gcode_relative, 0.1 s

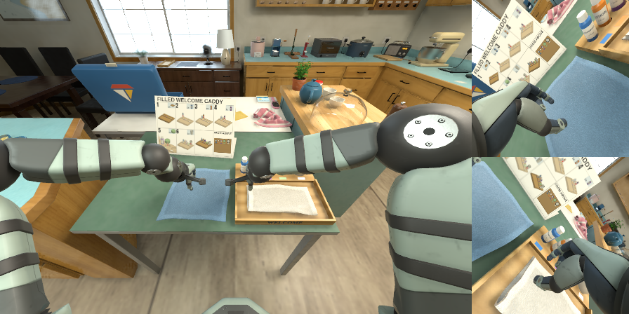R 514 -53 900, -1 -2 -100, 100 0 -1, 23, tips 13 15 104, 13 63 105, 6 37 62, -8 33 55. L 520 167 896, -1 0 -100, -100 1 1, 23, tips 13 -15 104, 13 -63 105, 5 -37 62, -8 -34 56. Base. Head 0 42. Camera 139 1 1375, 74 0 -67, 0 -100 0

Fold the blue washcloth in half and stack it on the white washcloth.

T1 G91 G1 X5.7 Y21.7 Z-3.1 A-0.2 B0.2 C-0.6 S22.8
T2 G91 G1 X5.7 Y21.1 Z-3.8 A0.0 B0.0 C0.0 S22.7
